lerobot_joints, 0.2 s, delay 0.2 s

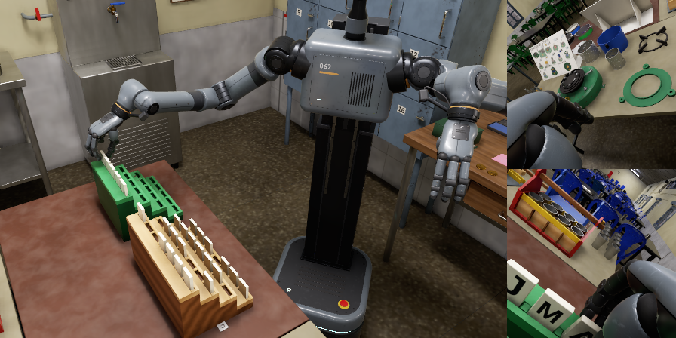R joints -11 46 32 97 33 -63 19, 440 -700 194, 13 -11 -99, 79 -59 17, 16, tips 17 30 124, 25 63 125, 6 63 124, -13 40 65. L joints 27 82 -7 133 69 -84 51, 519 277 380, 0 0 -100, -100 0 0, 96, tips 17 13 122, 29 -106 123, 6 -107 125, -18 -107 121. Torso joints 712. Camera 1431 130 954, -79 -26 -56, -32 95 1
{"right_j1.pos": -11.4, "right_j2.pos": 46.4, "right_j3.pos": 32.1, "right_j4.pos": 97.5, "right_j5.pos": 33.2, "right_j6.pos": -63.1, "right_j7.pos": 18.6, "right_grip.pos": 17, "right_thumb_x.pos": 16.9, "right_thumb_y.pos": 30.3, "right_thumb_z.pos": 123.6, "right_index_x.pos": 25.0, "right_index_y.pos": 63.3, "right_index_z.pos": 124.7, "right_middle_x.pos": 5.6, "right_middle_y.pos": 63.0, "right_middle_z.pos": 124.2, "right_ring_x.pos": -13.1, "right_ring_y.pos": 40.0, "right_ring_z.pos": 65.1, "left_j1.pos": 26.7, "left_j2.pos": 82.1, "left_j3.pos": -7.0, "left_j4.pos": 132.6, "left_j5.pos": 69.4, "left_j6.pos": -84.3, "left_j7.pos": 51.0, "left_grip.pos": 100, "left_thumb_x.pos": 16.8, "left_thumb_y.pos": 12.6, "left_thumb_z.pos": 122.0, "left_index_x.pos": 29.1, "left_index_y.pos": -106.0, "left_index_z.pos": 123.5, "left_middle_x.pos": 5.6, "left_middle_y.pos": -106.9, "left_middle_z.pos": 124.6, "left_ring_x.pos": -18.0, "left_ring_y.pos": -107.0, "left_ring_z.pos": 121.0, "t1.pos": 712.1}

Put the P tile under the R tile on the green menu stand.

{"right_j1.pos": -11.0, "right_j2.pos": 47.8, "right_j3.pos": 33.1, "right_j4.pos": 98.7, "right_j5.pos": 34.2, "right_j6.pos": -65.7, "right_j7.pos": 19.0, "right_grip.pos": 17, "right_thumb_x.pos": 17.0, "right_thumb_y.pos": 30.0, "right_thumb_z.pos": 123.6, "right_index_x.pos": 24.9, "right_index_y.pos": 63.6, "right_index_z.pos": 124.8, "right_middle_x.pos": 5.6, "right_middle_y.pos": 62.9, "right_middle_z.pos": 124.3, "right_ring_x.pos": -13.1, "right_ring_y.pos": 40.1, "right_ring_z.pos": 66.4, "left_j1.pos": 26.7, "left_j2.pos": 82.1, "left_j3.pos": -6.9, "left_j4.pos": 132.6, "left_j5.pos": 69.4, "left_j6.pos": -84.3, "left_j7.pos": 51.0, "left_grip.pos": 100, "left_thumb_x.pos": 16.8, "left_thumb_y.pos": 12.6, "left_thumb_z.pos": 122.0, "left_index_x.pos": 29.1, "left_index_y.pos": -106.0, "left_index_z.pos": 123.5, "left_middle_x.pos": 5.6, "left_middle_y.pos": -106.9, "left_middle_z.pos": 124.6, "left_ring_x.pos": -18.0, "left_ring_y.pos": -107.0, "left_ring_z.pos": 121.0, "t1.pos": 712.1}
